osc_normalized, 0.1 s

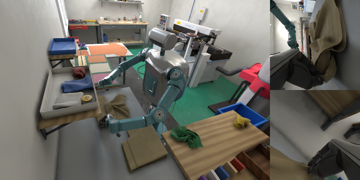R 667 -208 79, 57 -4 -82, 82 -1 57, 0, tips 14 38 125, 21 49 125, 5 52 126. L 611 177 75, 59 -42 -69, 51 86 -10, 0, tips 15 -36 125, 21 -49 125, 5 -47 126. Base. Camera 678 831 860, -35 -73 -59, -92 38 7

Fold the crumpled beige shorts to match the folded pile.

[0.056, 0.001, -0.038, 0.000, 0.000, 0.000, 1.00, 0.000, 0.000, 0.000, 0.000, 0.000, 0.000, 0.000, 0.000, 0.000, 0.039, 0.002, -0.021, -0.017, 0.004, 0.041, 1.00, 0.000, 0.000, 0.000, 0.000, 0.000, 0.000, 0.000, 0.000, 0.000, 0.000, 0.000, 0.000]
